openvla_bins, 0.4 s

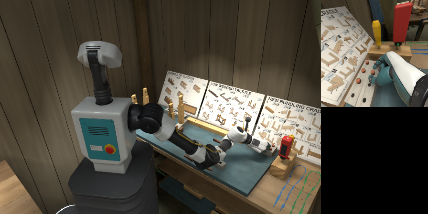R 605 226 1385, 55 33 76, 71 28 -64, 14, tips 16 27 124, 15 67 125, 6 44 74, -10 40 66, -22 39 60. Base. Camera 960, -7 -88 -47

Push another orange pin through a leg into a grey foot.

128 128 128 128 128 128 16 128 133 128 128 125 128 128 128 128 128 128 128 128 128 128 128 128 128
